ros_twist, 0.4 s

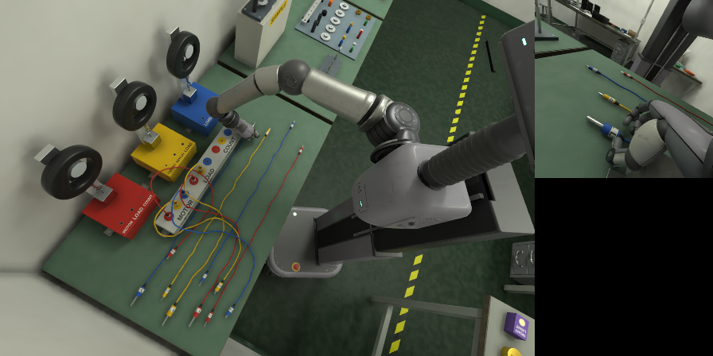R 405 -329 11, -20 -32 -93, -85 53 0, 14, tips 14 21 90, 14 58 91, 5 36 62, -8 34 55. Base. Camera 474 205 891, -15 -36 -92, -99 -2 17

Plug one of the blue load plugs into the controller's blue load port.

twist: {linear: {x: -0.005, y: -0.005, z: -0.020}, angular: {x: 0.01, y: 0.02, z: 0.01}}
gripper: {position: 0.014}
thumb: {thumb_x: 0.000, thumb_y: 0.000, thumb_z: 0.000}
index: {index_x: 0.000, index_y: 0.000, index_z: 0.000}
middle: {middle_x: 0.000, middle_y: 0.000, middle_z: 0.000}
ring: {ring_x: 0.000, ring_y: 0.000, ring_z: 0.000}
cmd_vel: {linear: {x: 0.000, y: 0.000}, angular: {z: 0.000}}
